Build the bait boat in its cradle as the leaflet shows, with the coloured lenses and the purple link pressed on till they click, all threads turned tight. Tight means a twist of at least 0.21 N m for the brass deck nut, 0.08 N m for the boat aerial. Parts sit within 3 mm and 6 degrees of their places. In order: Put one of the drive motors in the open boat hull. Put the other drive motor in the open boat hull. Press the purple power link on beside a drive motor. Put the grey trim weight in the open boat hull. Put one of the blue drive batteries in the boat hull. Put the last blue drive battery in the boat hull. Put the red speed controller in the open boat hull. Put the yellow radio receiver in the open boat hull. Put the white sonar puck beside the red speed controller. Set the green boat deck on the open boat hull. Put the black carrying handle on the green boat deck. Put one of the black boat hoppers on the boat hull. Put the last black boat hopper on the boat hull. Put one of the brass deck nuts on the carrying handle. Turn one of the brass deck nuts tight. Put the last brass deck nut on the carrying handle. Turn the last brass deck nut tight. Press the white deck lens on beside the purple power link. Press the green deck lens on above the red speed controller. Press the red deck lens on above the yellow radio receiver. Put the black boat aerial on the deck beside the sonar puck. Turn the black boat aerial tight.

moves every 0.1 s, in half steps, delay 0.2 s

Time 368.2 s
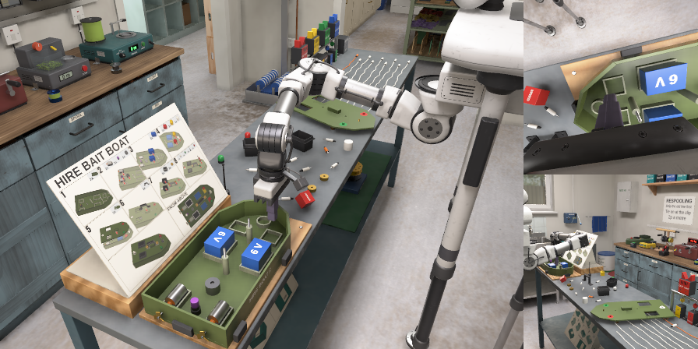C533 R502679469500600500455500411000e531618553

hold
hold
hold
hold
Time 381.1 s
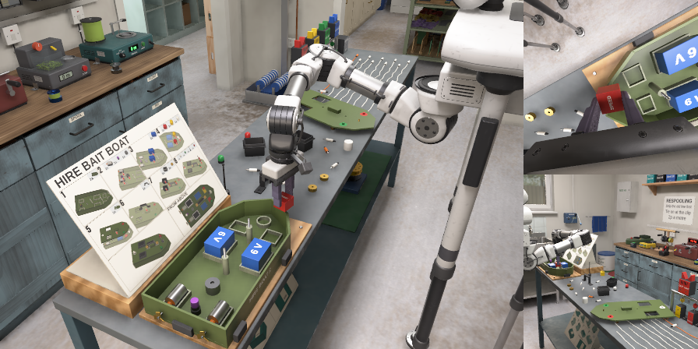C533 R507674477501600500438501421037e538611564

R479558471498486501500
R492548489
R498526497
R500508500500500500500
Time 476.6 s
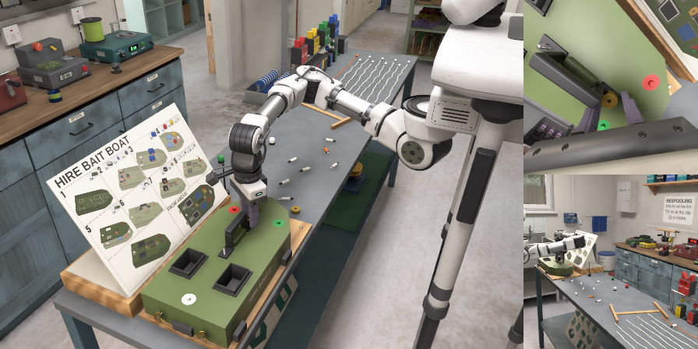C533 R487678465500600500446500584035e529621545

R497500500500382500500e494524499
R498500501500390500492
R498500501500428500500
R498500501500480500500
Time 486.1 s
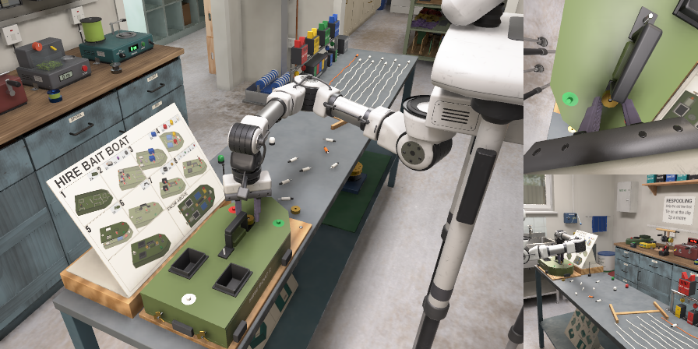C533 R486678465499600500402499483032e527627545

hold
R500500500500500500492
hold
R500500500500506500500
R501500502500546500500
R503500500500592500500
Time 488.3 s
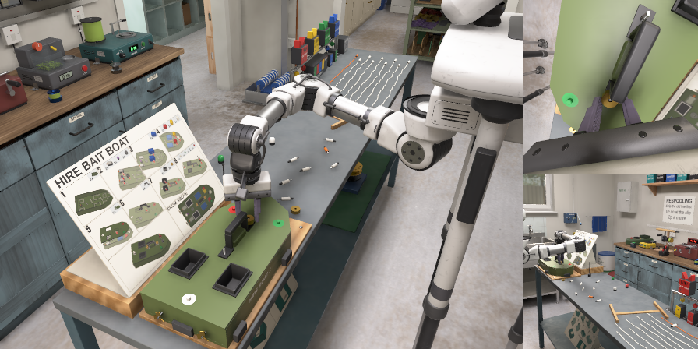C533 R486678466500600500401500484032e527627545

R503500500500614500500
R503500500500618500500
R502500499500620500497
R502500499500612500506
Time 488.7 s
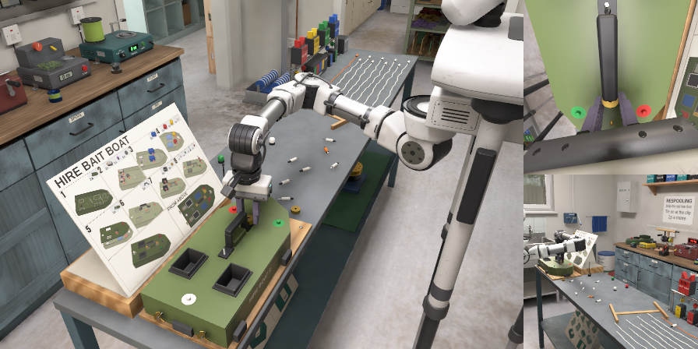C533 R487678465500600500407500537026e528625545

R500500500500572500500
R500500500500520500500
R498500501500458500500
R498500501500408500500
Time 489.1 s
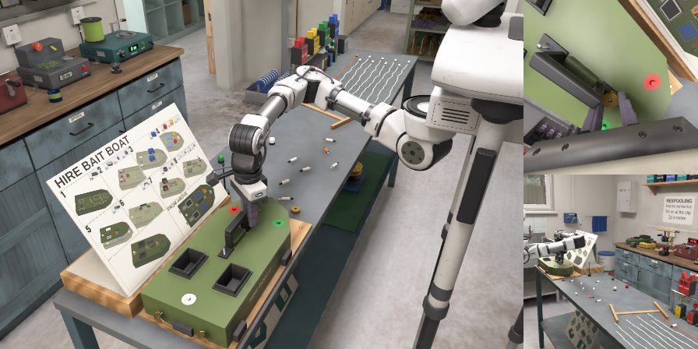C533 R487678465500600500457500590026e529620545

R497500502500384500500e496530505
R497500502500380500500
R498500501500382500500
R497500500500390500492
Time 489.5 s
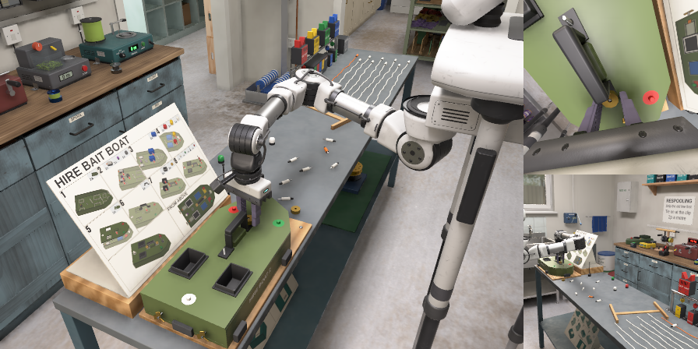C533 R487678465500600500416500554032e528624545

R497500500500428500500
R500500500500480500500
R502500499500544500500
R503500500500592500500
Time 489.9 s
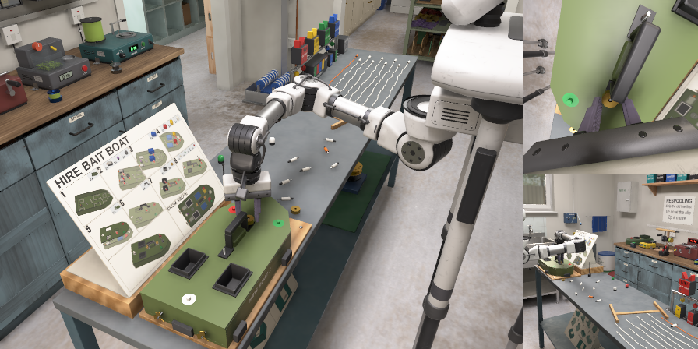C533 R486678466500600500401500484032e527627545

R502500499500614500500
R502500499500618500500
R502500499500620500500e504486502
R502500499500612500506
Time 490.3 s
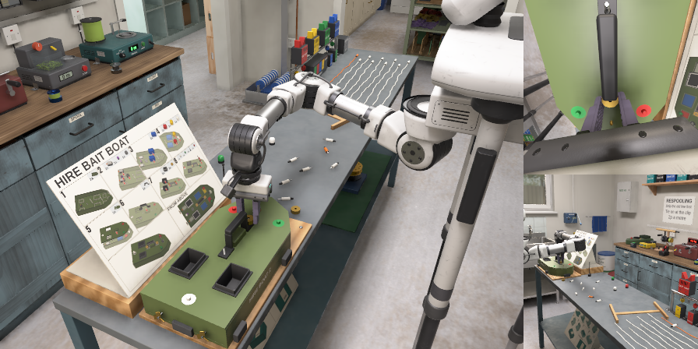C533 R487678465500600500407500537026e528624545

R500500500500572500500
R498500501501520502500
R498500501501456502500
R498500501500406500500
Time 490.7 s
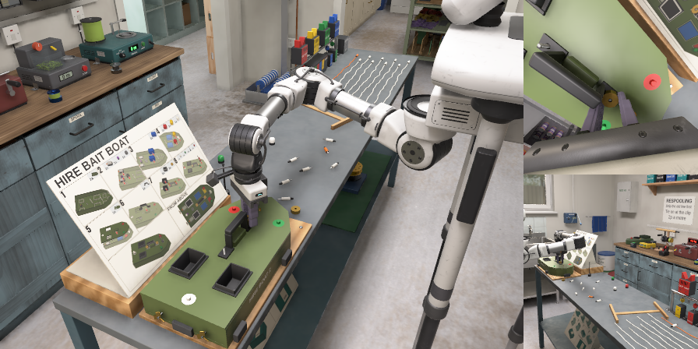C533 R487678465500600500457500590029e528621545

R498500501499386498500
R498500501500382500500
R497500500500382500500
R497500500500390500492
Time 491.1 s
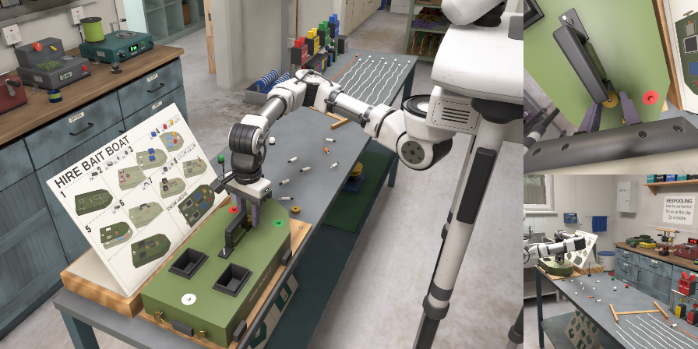C533 R487678465500600500416500555032e528624545

R497500500500428500500e496516498
R500500500500478500500
R500500500500542500500
R503500500500594500500
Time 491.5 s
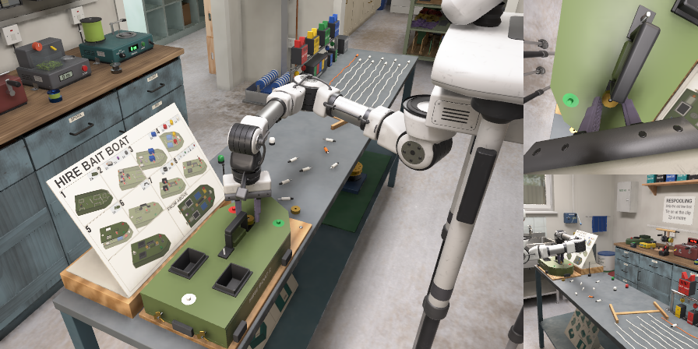C533 R486678465500600500401500484027e527627545

R503500500500616500500
R503500500500618500500
R502500499500618500500
R502500499500612500500
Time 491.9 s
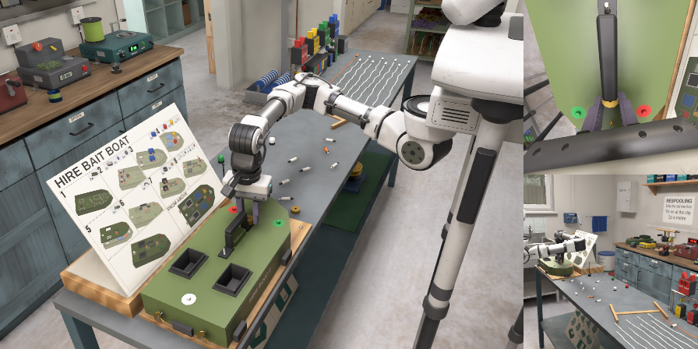C533 R487678465500600500407500537026e528625545

R500500500500570500500
R500500500500526500500
hold
hold
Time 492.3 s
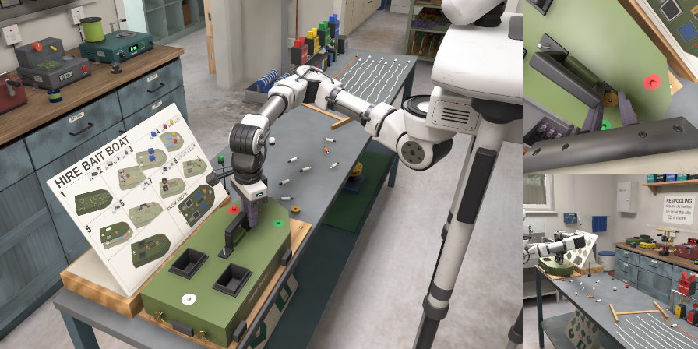C533 R487678465500600500456500590026e529620545

R498500501500500500506
R498500501500494500500
R498500501500454500500e497518502
R497500502500408500500
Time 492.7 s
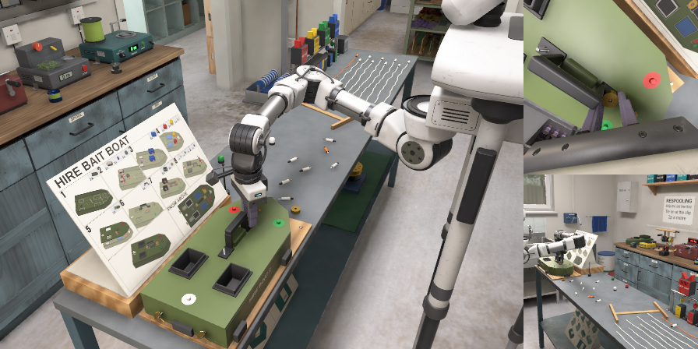C533 R487678465500600499458501591026e529620545

R498502501500386500500
R498500501500382500500
R498500501501380502500
R496500501501388502492
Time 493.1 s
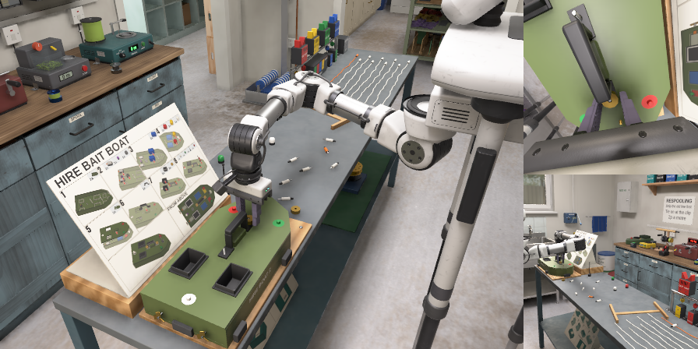C533 R487678465500600500411500545032e528624545

R497500500500428500500
R500500500500480500500
R503500500500544500500
R503500500500592500500e500490497
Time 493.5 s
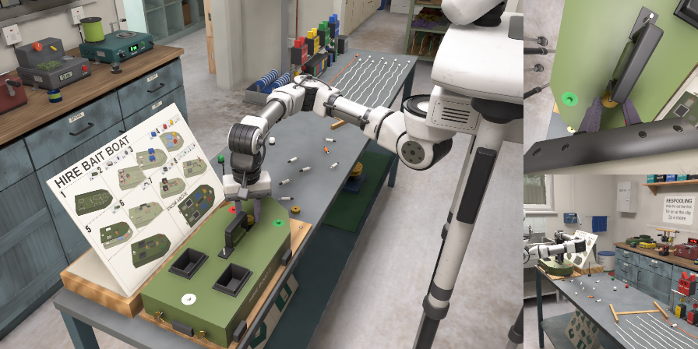C533 R486678465499600500402499482032e527627545

R503500500500614500500
R502500499499618498500
R502500499500620500500
R502500499500612500506
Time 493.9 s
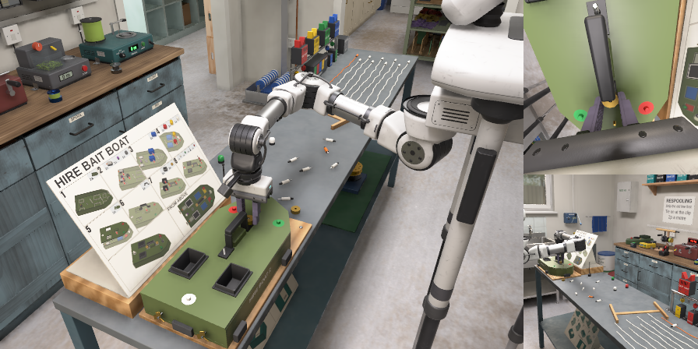C533 R487678465500600500412500547026e528625545

R502500499500572500500
R500500500500520500500
R498500501500456500500
R497500502500408500500
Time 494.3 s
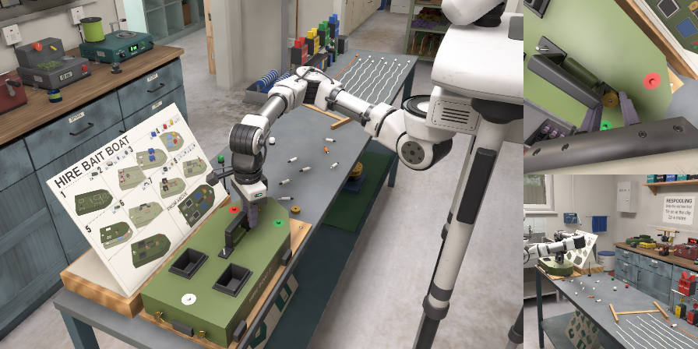C533 R487678465500600500458500591032e528621545

R497500502500386500500
R498500501500382500500e496526501
R498500501500380500500
R497500500500388500492
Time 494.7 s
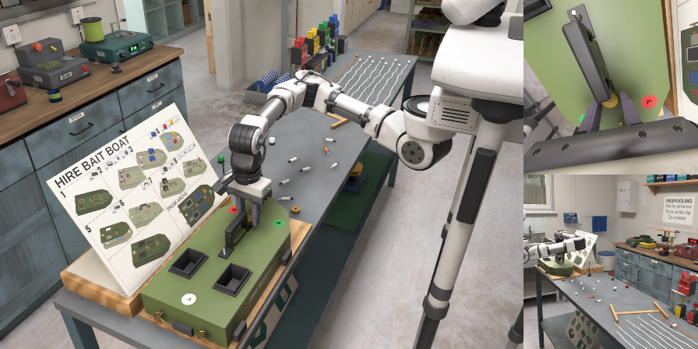C533 R487678465500600500411500545032e528624545

R497500500500430500500
R500500500500480500500
R500500500500542500500
R502500499500592500500
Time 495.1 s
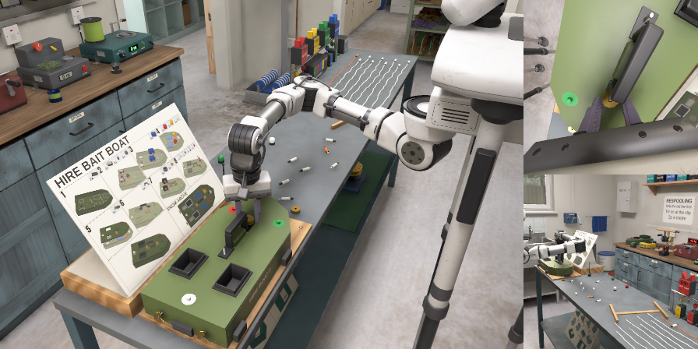C533 R486678465500600500401500483032e527628545

R502500499500616500500
R503500498500620500500e503484500
R502500499500618500500
R502500499500610500506
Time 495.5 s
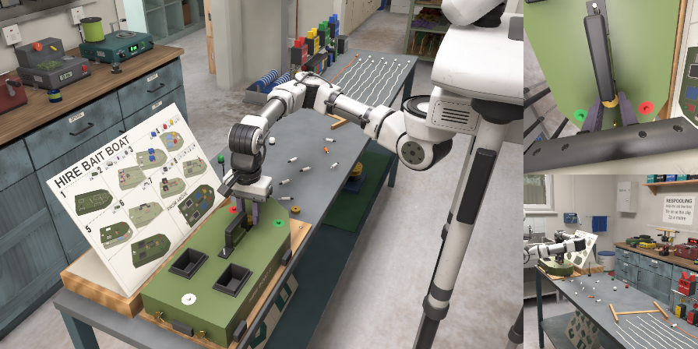C533 R487678465500600500412500547026e528625545

R500500500500572500500
R500500500500522500500
R498500501501458502500
R498500501501406502500
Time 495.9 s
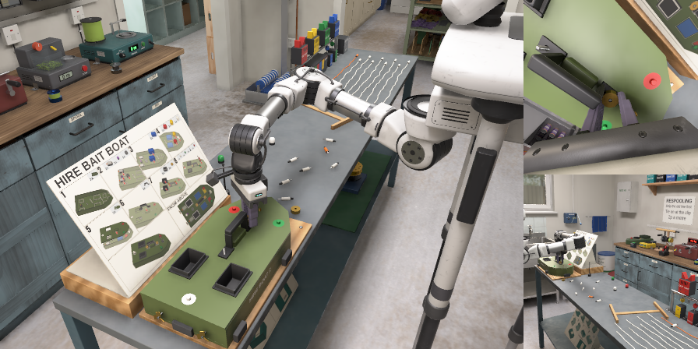C533 R487678465500600500458501591032e528621545

R498500501500384500500
R497500502500382500500
R496500501500382500500e494528499
R496500501500390500492
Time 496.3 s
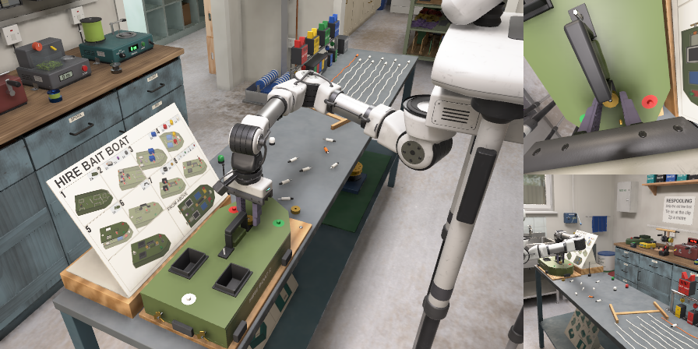C533 R487678465500600500411500545032e528624545

R497500500500428500500
R500500500500480500500
R502500499500544500500
R503500500500592500500
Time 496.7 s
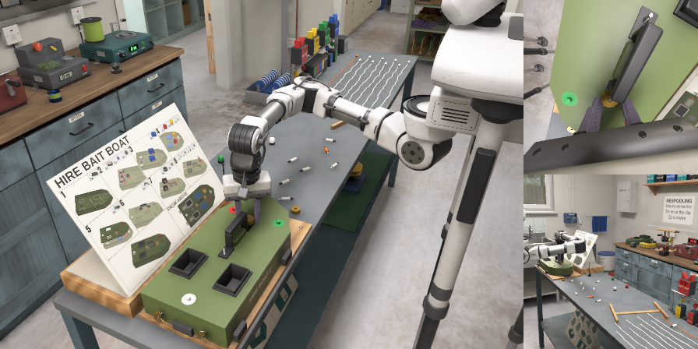C533 R486678466499600500402499482032e527628545

R503500500500614500500
R502500499500618500500
R502500499500620500500
R502500499500612500506
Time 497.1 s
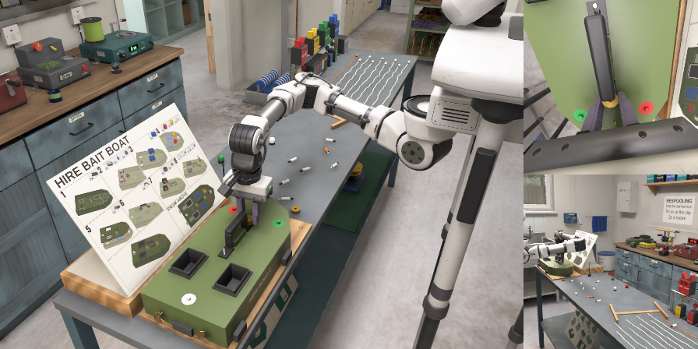C533 R487678465500600500407500537026e528625545

R502500499500572500500
R500500500500520500500
R498500501500456500500
R497500502500408500500e496524501
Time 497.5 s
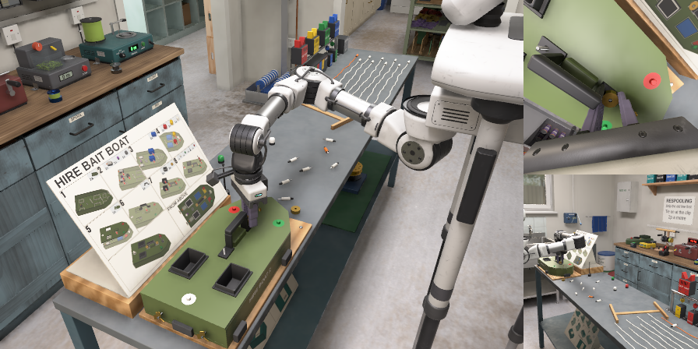C533 R487678465500600500458500591026e529621545

R497500502500386500500
R498500501500382500500
R498500501500380500500
R497500500500388500500
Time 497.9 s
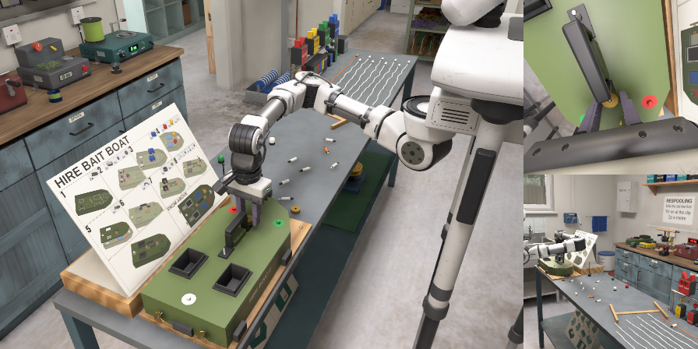C533 R487678465500600500411500545032e528625545

R497502500500430500500
hold
hold
R500500500500500500500
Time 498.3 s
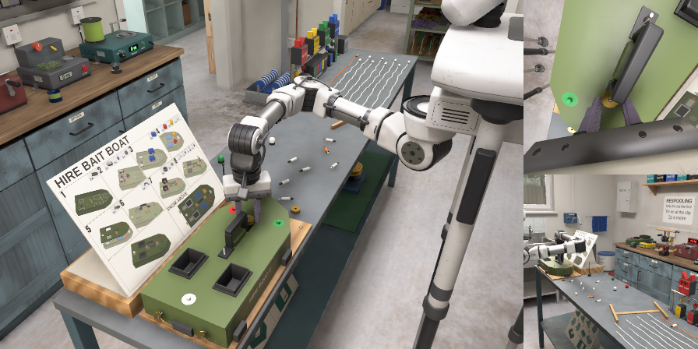C533 R486678465500600500402500483032e527628545

hold
R500500500500500500492
hold
R500500500500506500500
R500500500500546500500
R503500500500592500500
R503500500500614500500e503486500
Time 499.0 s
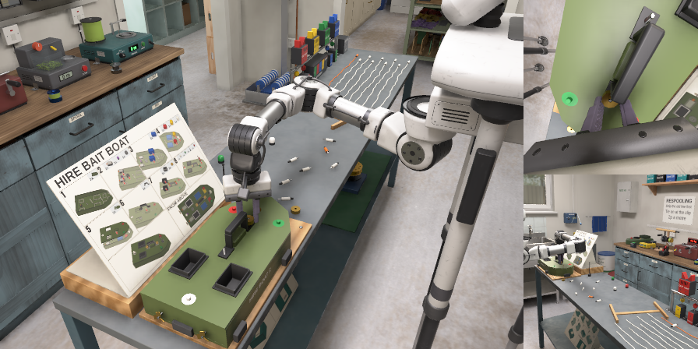C533 R486678465500600500401500484027e527628545

R503500498500618500497
R503500498500620500500
R502498499500612500506
R500498500500572500500
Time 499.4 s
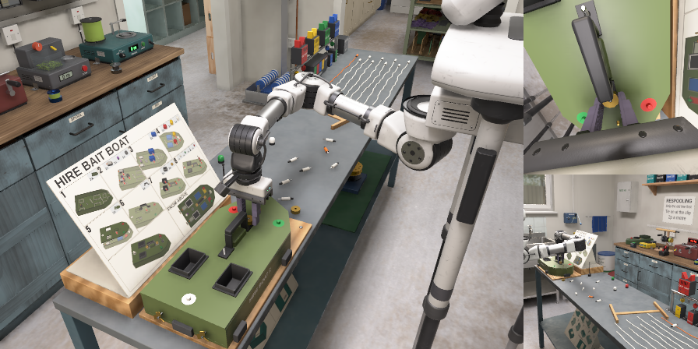C533 R487678465500600500417500556026e528624545

R500498500500520500500
R498500501500456500500
R498500501500408500500
R498500501500386500500
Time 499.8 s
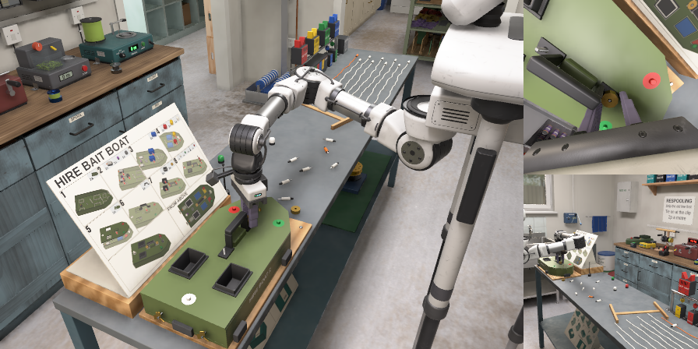C533 R487678465500600500457500590032e529621545

R498500501500382500500e494526499
R497502502500380500500
R496500501500388500492
R497500500500428500500
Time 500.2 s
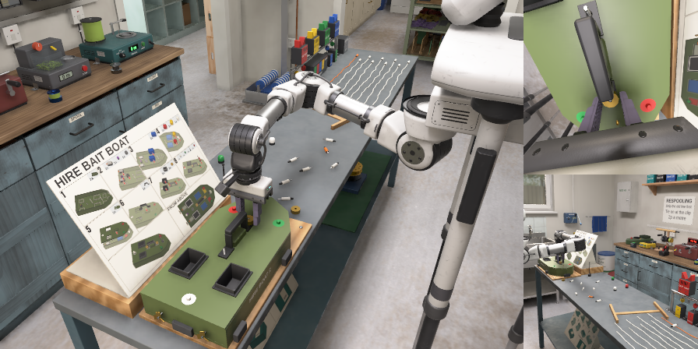C533 R487678465500600500406500535032e528626545

R500500500500480500500
R502500499500544500500
R502500499500592500500
R502500499500614500500
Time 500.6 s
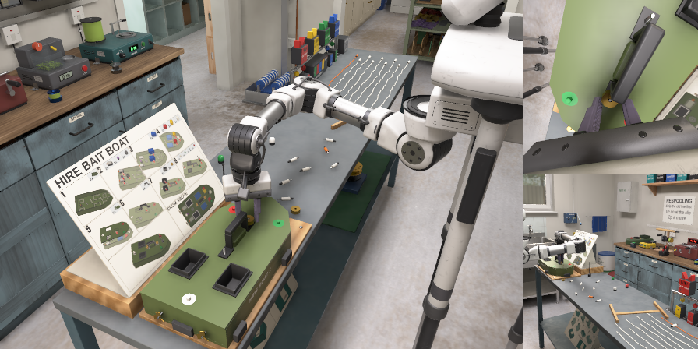C533 R486678466500600500401500483032e527628545

R502500499500620500500e503486500
R502500499500620500497
R502500499500610500506
R502500499500572500500
